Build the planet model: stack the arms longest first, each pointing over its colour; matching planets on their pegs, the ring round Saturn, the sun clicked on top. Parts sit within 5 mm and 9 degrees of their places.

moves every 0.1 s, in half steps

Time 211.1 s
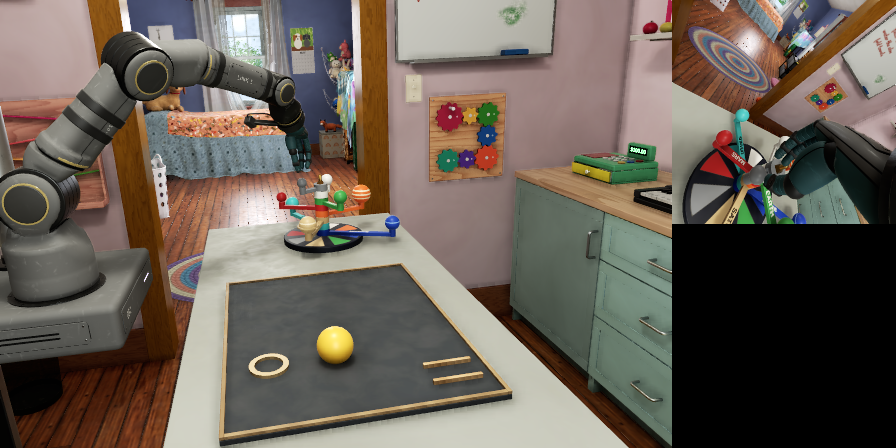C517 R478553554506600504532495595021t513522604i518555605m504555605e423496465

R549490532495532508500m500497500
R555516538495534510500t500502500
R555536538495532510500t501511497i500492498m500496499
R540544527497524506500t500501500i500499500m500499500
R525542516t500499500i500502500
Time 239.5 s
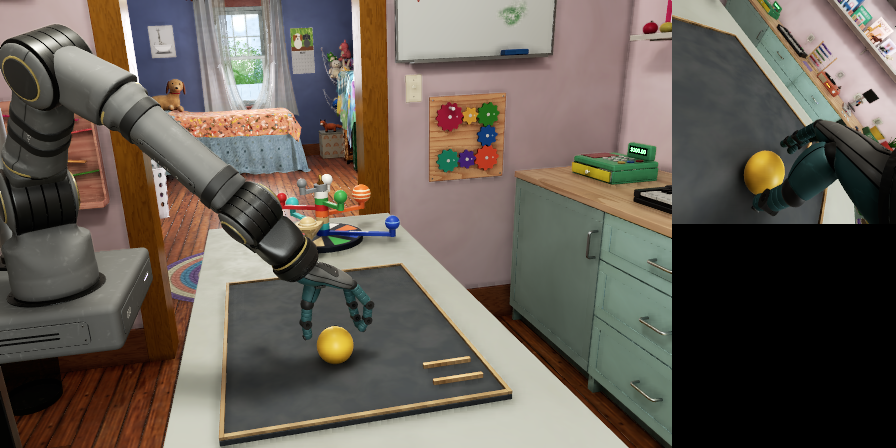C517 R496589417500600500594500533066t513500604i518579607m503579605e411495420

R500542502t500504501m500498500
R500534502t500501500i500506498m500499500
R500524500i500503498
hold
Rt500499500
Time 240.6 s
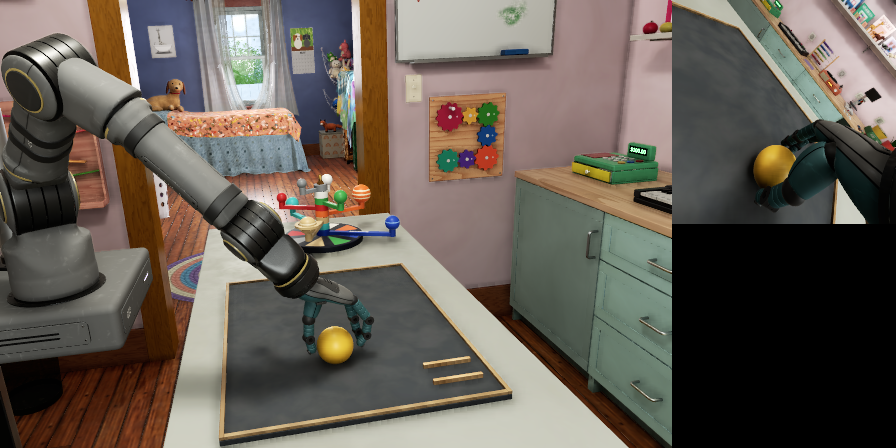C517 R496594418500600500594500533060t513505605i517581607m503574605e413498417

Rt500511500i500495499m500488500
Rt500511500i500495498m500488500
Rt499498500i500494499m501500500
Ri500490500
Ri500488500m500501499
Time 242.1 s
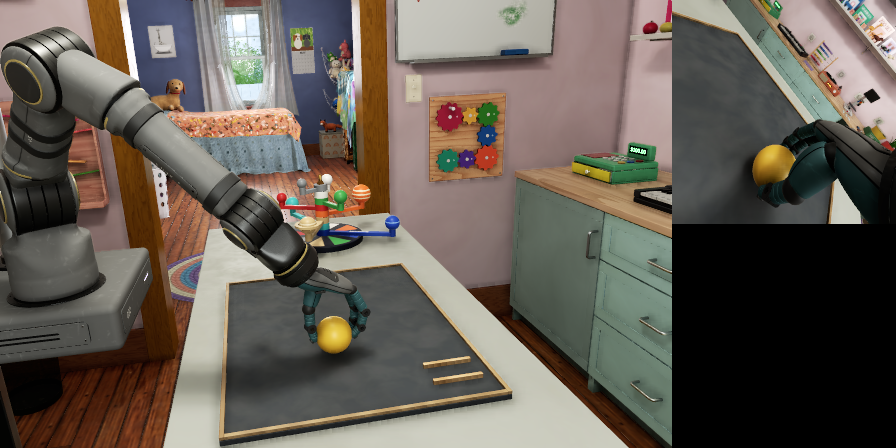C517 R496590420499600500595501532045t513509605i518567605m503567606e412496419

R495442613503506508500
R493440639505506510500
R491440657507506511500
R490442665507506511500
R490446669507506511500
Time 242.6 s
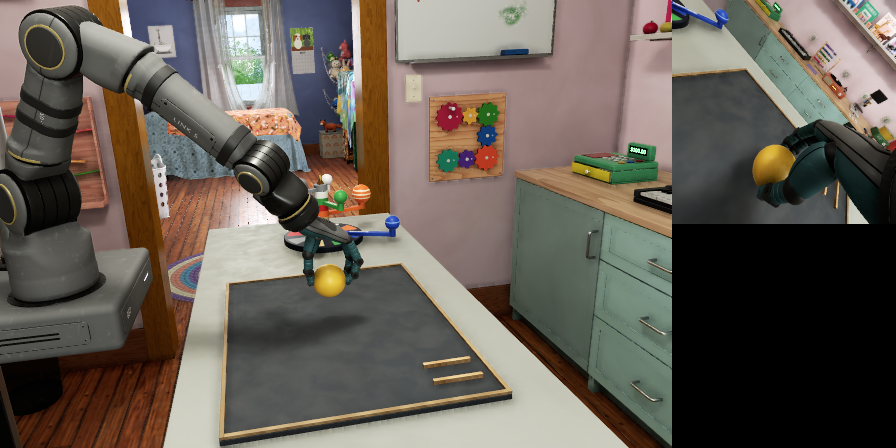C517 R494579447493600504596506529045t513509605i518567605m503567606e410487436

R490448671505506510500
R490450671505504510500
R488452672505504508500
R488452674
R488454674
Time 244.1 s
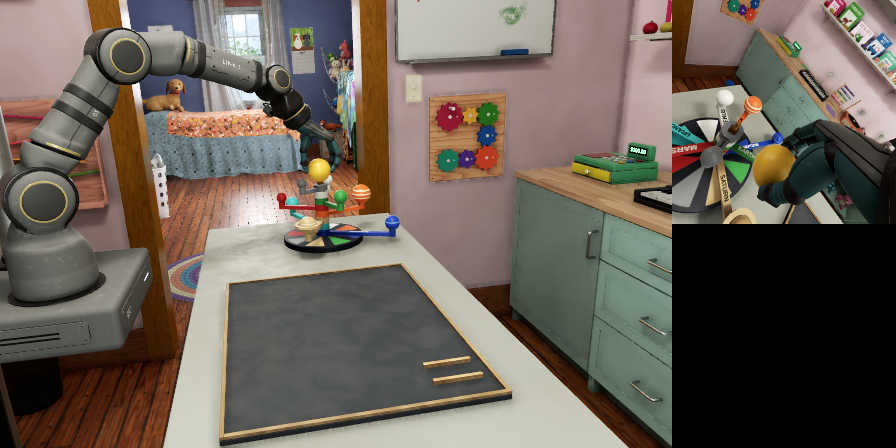C517 R489553544496600501593503537045t513509605i518567605m504567605e411491476

R487478636497492490500
R490490601499494492500
R493502565
R497508534
hold
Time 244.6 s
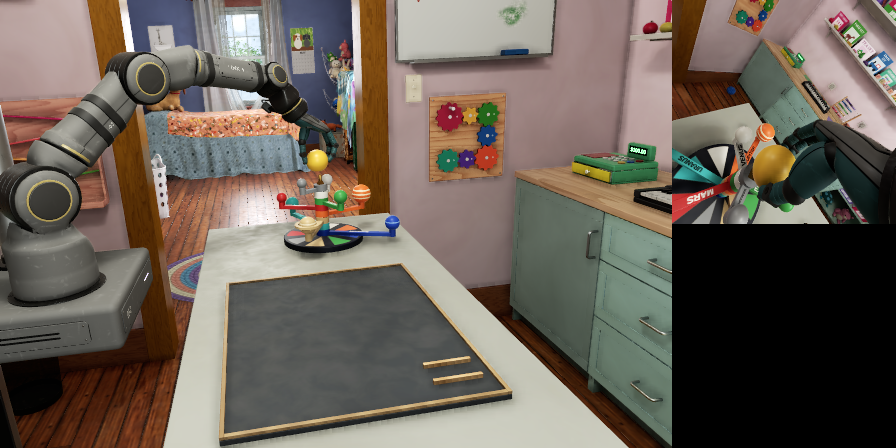C517 R488551560500600500592500540045t513509605i518567605m504567605e414500487

R500506504
R502504500
hold
hold
hold
R504508496
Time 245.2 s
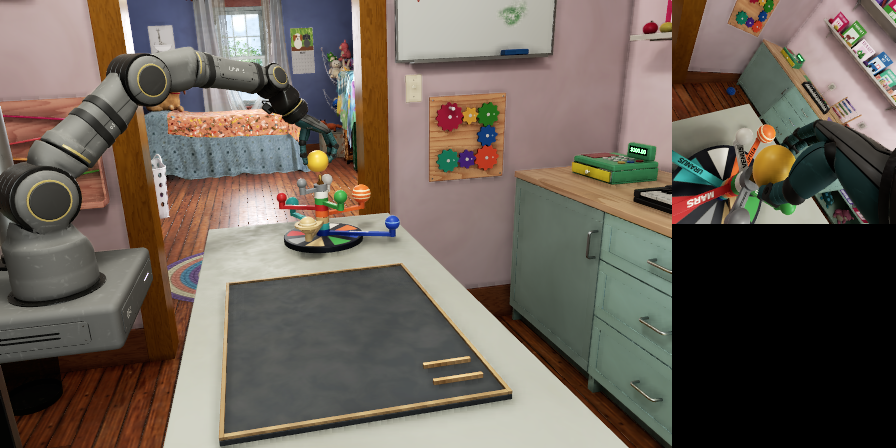C517 R488552561500600500592500540045t513509605i518567605m504567605e414501488

R508512495
R508518495
R506518496
R504518496
R502516496
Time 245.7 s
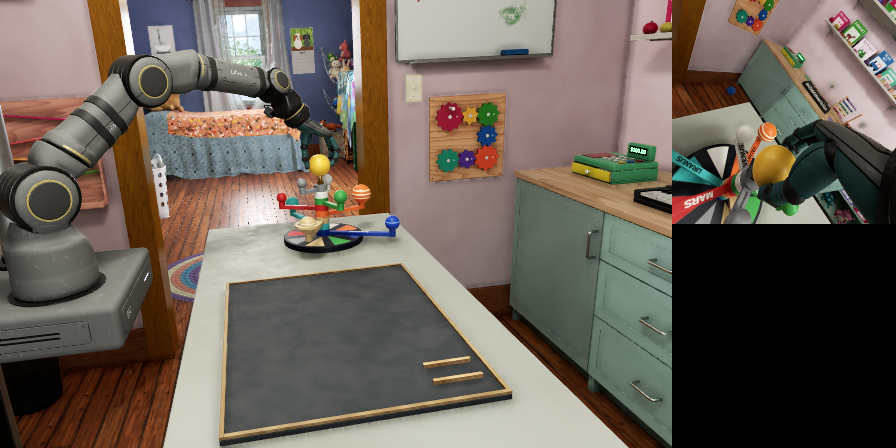C517 R489554560500600500592500540045t513509605i518567605m504567605e414501488

hold
hold
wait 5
R500500496
hold
hold
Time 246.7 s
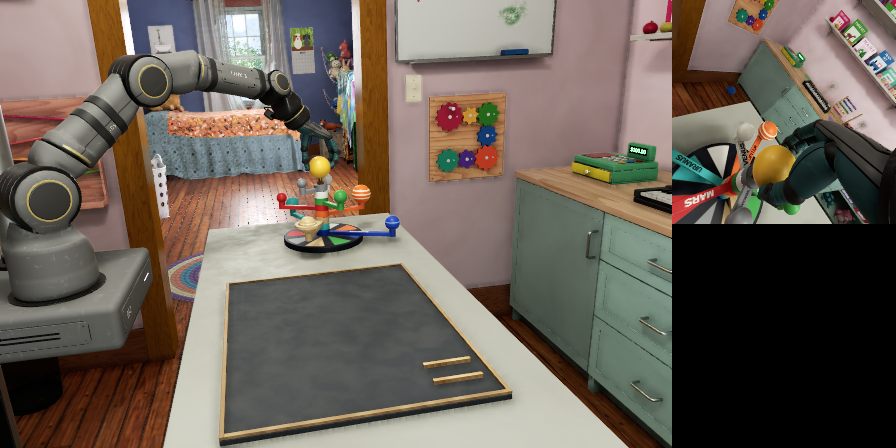C517 R489555560500600500592500540045t513509605i518567605m504567605e414501488

hold
hold
R500506498t502531492i499481496m501488496
R500512498t503540487i499474493m501485495
R500518498
R500522498t503541486i499473493m500484495
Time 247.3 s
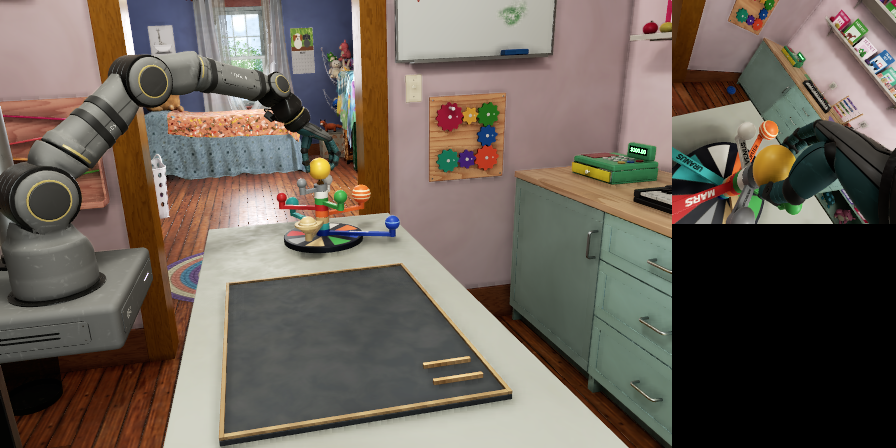C517 R489557560500600500592500540044t513510605i517567605m504566605e414501488

R500524496
R500524498
R500526496
R502530498498500502500
R502534498
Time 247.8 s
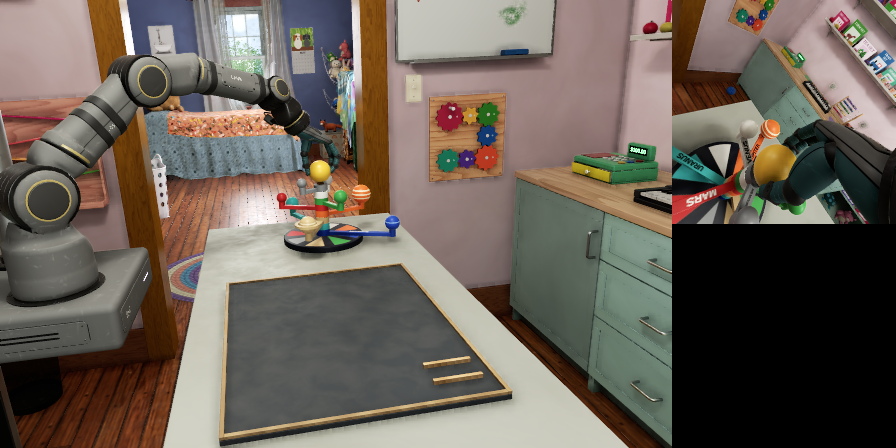C517 R489558560501600501592499540044t513510605i516567605m503566605e414502488

R502536498
R502536496
hold
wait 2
R500520496
R500506496
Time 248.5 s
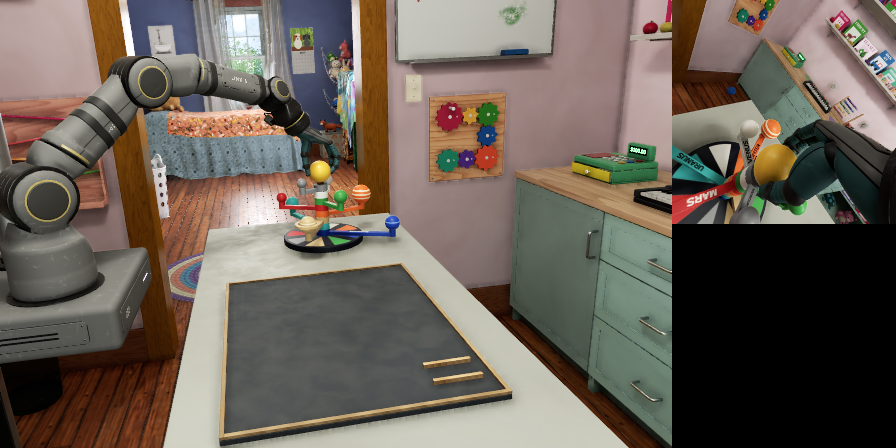C517 R489559560500600501592499540044t513511605i516568605m503566604e415502488

R500498496
R500496496
R500496496
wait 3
R500498496t502532492i501479496m501488498
R500500496t501511499i500493500m500496500
Rt500499500i499500500m500501500
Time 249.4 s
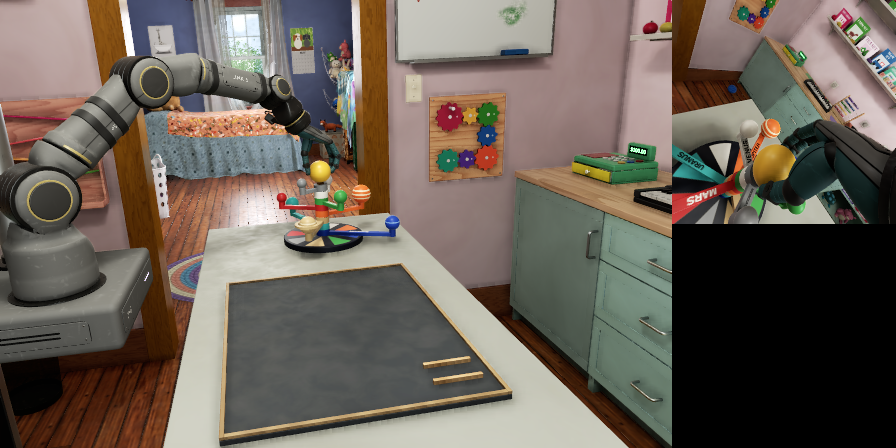C517 R489558560500600500592501540045t513510605i517568605m503567605e415502488

Ri499501500
R500500496t499499500i499501500m500501500
R500498496t500498500i500502500m500502500
R500488498t500494500i500505500m500505500
R500476498t500491499i501512499m500511499
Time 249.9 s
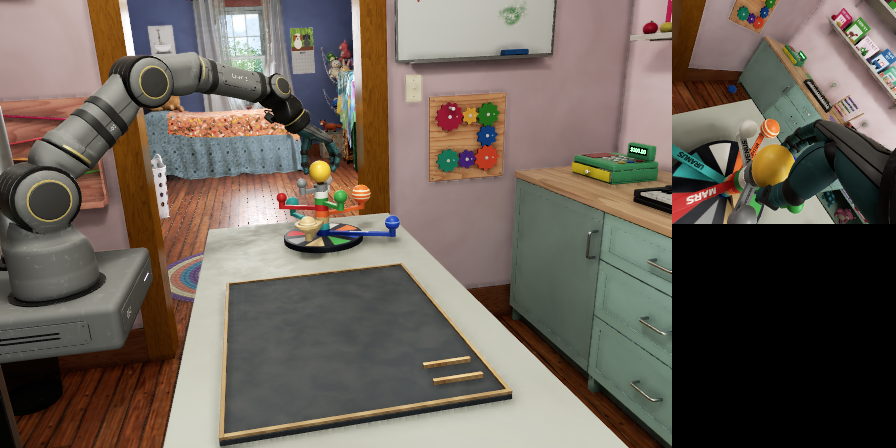C517 R489557560499600500592501540055t513505605i516574606m503572605e415502488

R500450498t500491500i501511500m500512500
R498424498i501506500m501507500
R490406495t500498500i501499500m501502500
R473402492
R447418488
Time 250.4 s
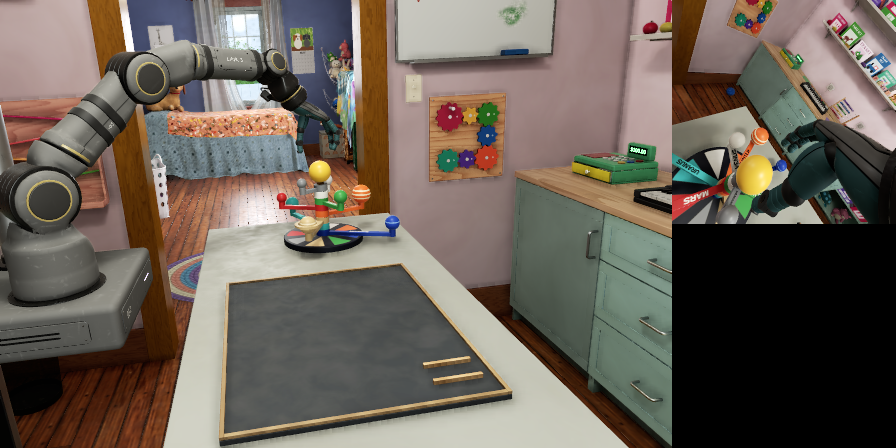C517 R488544560500600500592501540070t513498604i518580605m504581605e414500487

R420440484
R402466480
R398484480
R414494481
R437500485
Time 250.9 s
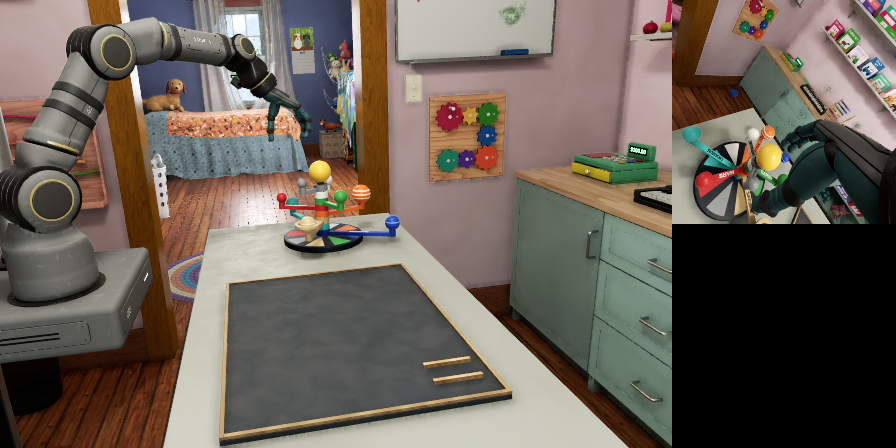C517 R470536557500600500592500540069t513498604i518580605m504580605e403489480

R461502489
hold
hold
hold
hold
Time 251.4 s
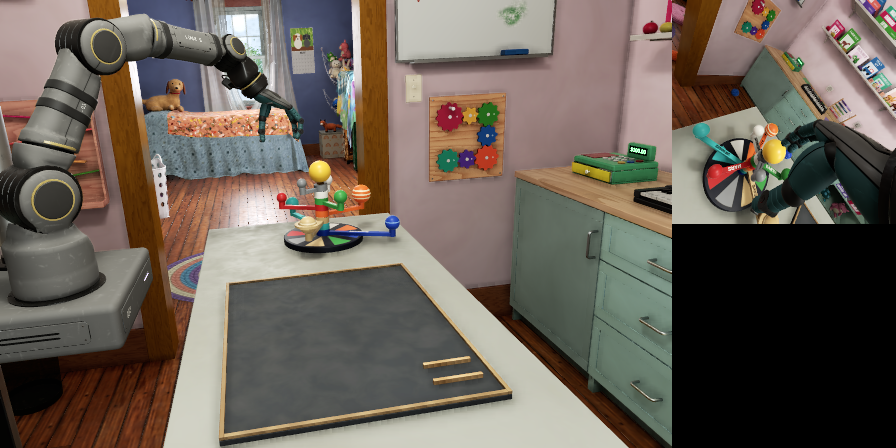C517 R466536556500600500592500540069t513498604i518580605m504580605e400487478

hold
hold
hold
hold
hold
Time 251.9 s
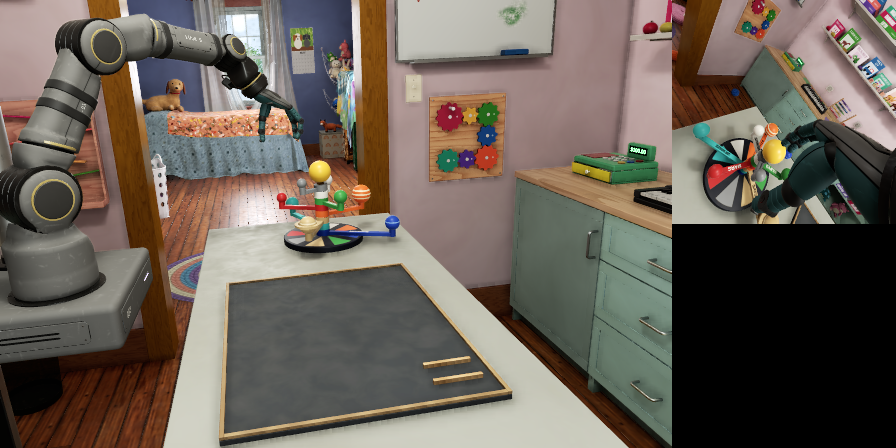C517 R466536556499600500592501540069t513498604i518580605m504580605e400487478

done
